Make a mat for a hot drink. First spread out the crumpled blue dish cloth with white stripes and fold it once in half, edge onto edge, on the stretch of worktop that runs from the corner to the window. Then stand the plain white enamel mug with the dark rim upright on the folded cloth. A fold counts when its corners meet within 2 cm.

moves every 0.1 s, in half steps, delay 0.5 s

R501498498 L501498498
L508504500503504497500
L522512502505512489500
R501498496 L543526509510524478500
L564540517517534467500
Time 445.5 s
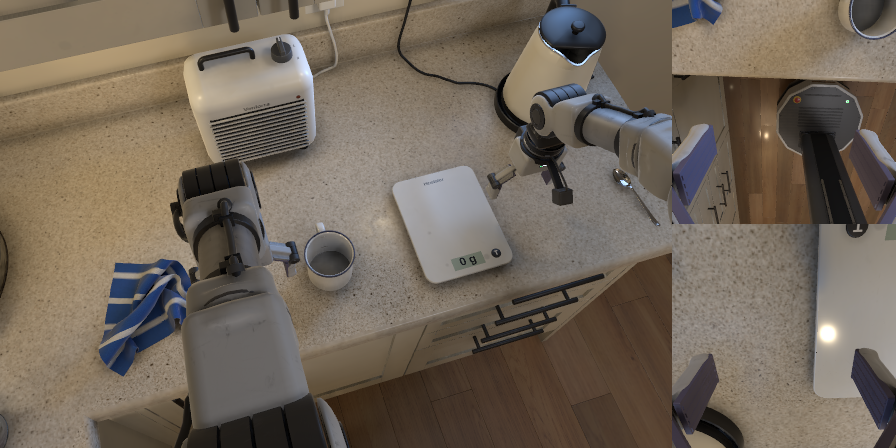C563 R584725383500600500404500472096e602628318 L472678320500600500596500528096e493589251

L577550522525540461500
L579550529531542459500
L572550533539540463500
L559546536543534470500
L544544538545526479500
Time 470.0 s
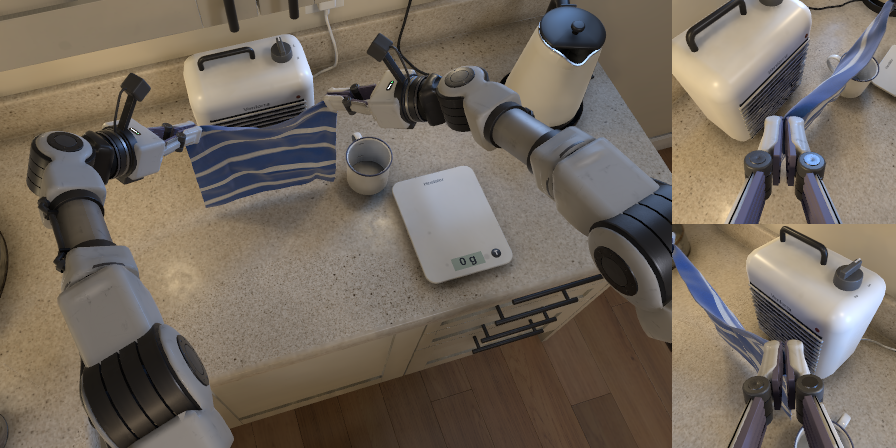C563 R501678395420547538543500590002e579626306 L446678379550558564579500439002e458635275

hold
hold
hold
hold
R507506489501498498500 L507504489499502502500
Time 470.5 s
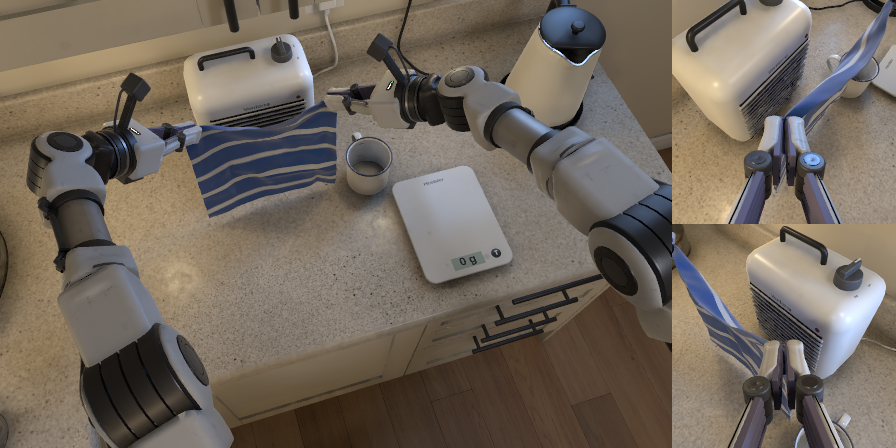C563 R501678395420547538543500590002e579626306 L446678379550558564579500439002e458635275

R509516482499496498500 L509514482497504503500
R513528466499490498500 L513526466495508505500
R516538453499484498500 L518538453492512508500
R520546437499478496500 L522546438489516512500
R524548430497474495500 L524546430488520513500
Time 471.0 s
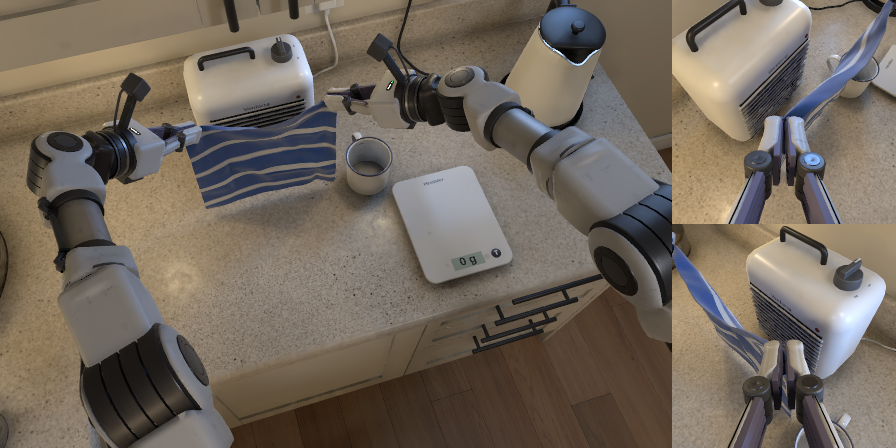C563 R501678395420547538543500590002e579626306 L446678379550558564579500439002e458635275

R525550426497470495500 L525548426486522513500
R525552426498470493500 L526550424486522513500
R523556427498472493500 L525556428486522513500
R522560431498474493500 L524558432488522513500
R521562435499474496500 L520562437490520514500
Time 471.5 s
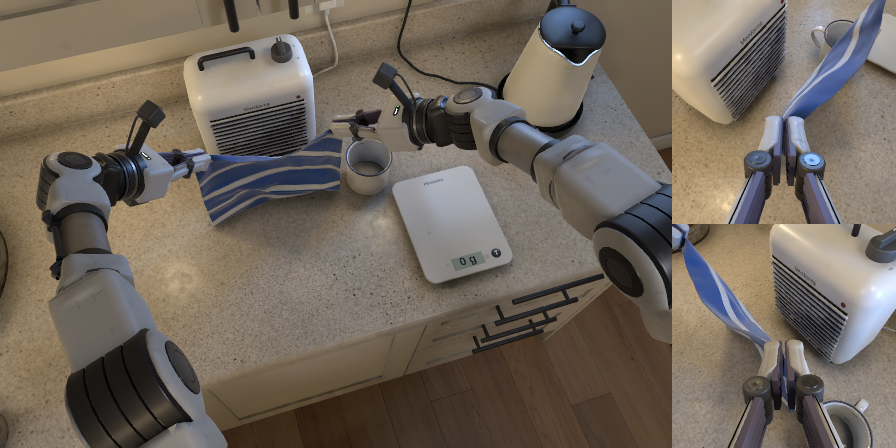C563 R504687385418549529533499594002e579624305 L449687370551565557574501432002e458629271

R520566437499476496500 L520564439490518514500
R520568439500476494500 L522566440490518514500
R520568439500476494500 L522566440491518512500
R519566443499478496500 L521564443493516513500
R518564447499480496500 L518564445493516513500
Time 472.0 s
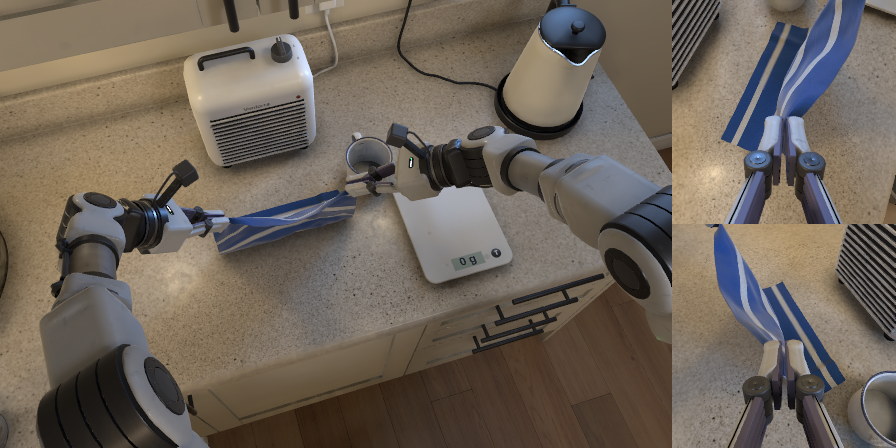C563 R510701367416554508509500600002e580623304 L455701351553575539559501419002e457622266

R518564447501480496500 L518564447493516513500
R515562450501482496500 L519562451495514511500
R514560454501482496500 L518558453495512511500
R515552456501484496500 L515552456496512509500
R514542460501486496500 L514542460496512509500
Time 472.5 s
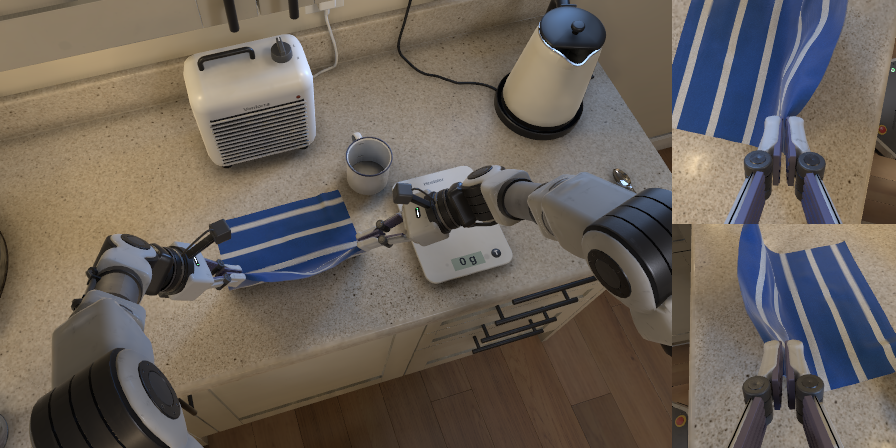C563 R514719351419557491488500599002e578629307 L460719336549584526546501411002e456622266

R513532466499488498500 L513530466498510508500
R508518475501490498500 L510518476498506506500
R506510483501494498500 L506510483499504504500
R504504491 L504504491
L503500497499502502500
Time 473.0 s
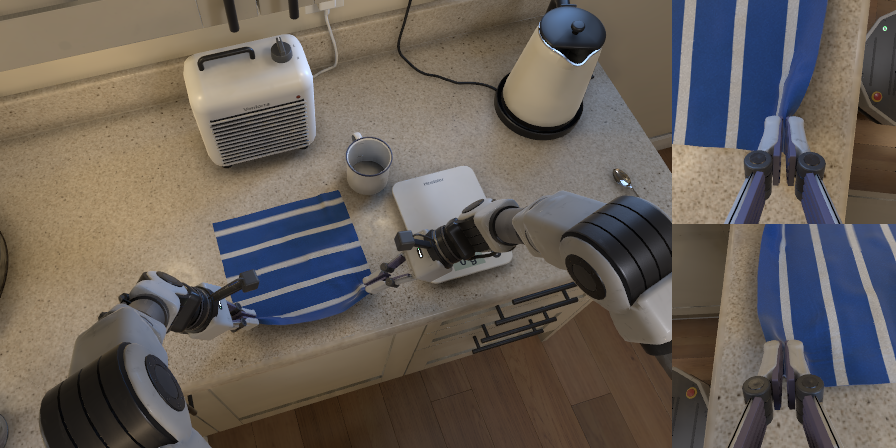C563 R518736339423560478472500596002e576637310 L464736323543589515534500406002e456625268

hold
R502498499
hold
hold
R501498498
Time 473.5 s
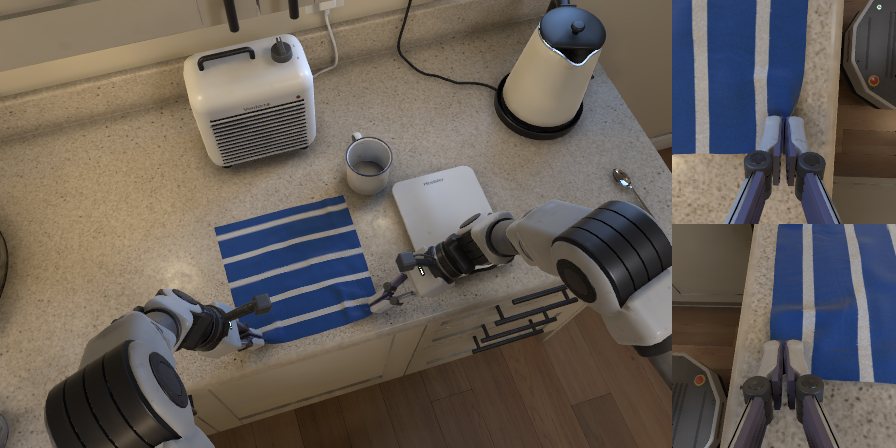C563 R520741333426562473465500594002e575640310 L465741317540591512529500404002e457626269

L500496500
hold
hold
hold
R502498499500498500510 L502498499500500500510
R502498499500498500519 L502498499500498500519
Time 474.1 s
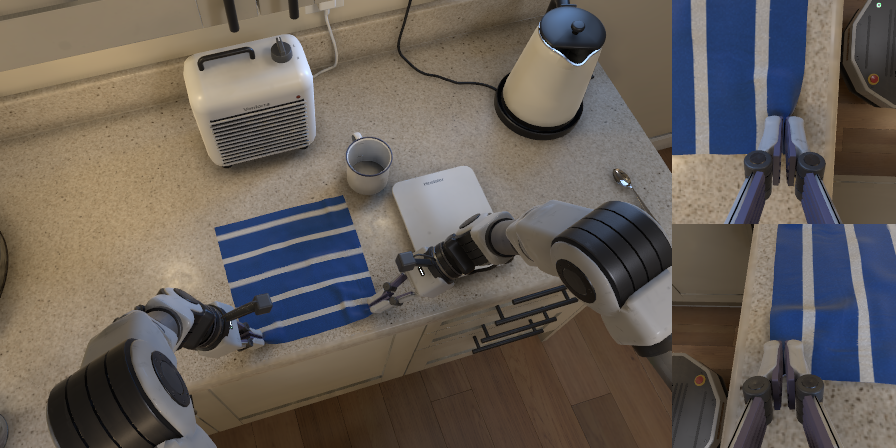C563 R519741333426562473466500594002e574640310 L465741317539591512528500404002e457626269

hold
R502496499500498500514 L502496499500496500514
R502492499502496501500 L502492499
R502486499501496502500 L502486499500496500500
R501472502500496500500 L501472502
R499460510500498500492 L499458510500498500491
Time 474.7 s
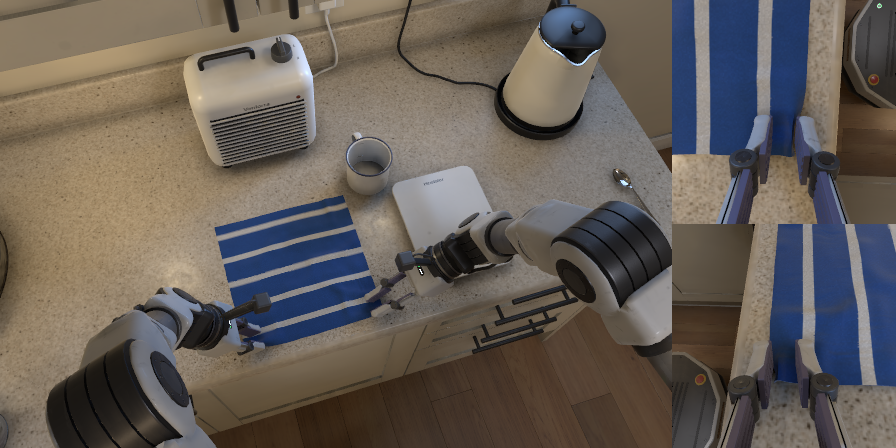C563 R519741334427562472465500594021e574640310 L465741318539591512529500404021e457626269

R491456535501504498500 L491456535501500498500
R482462561501510496487 L480464563503502495490
R475480589502514492500 L471482589502506492500
R472494600502516492500 L466494601502508492500
R476498583503516495500 L475500582503506495500
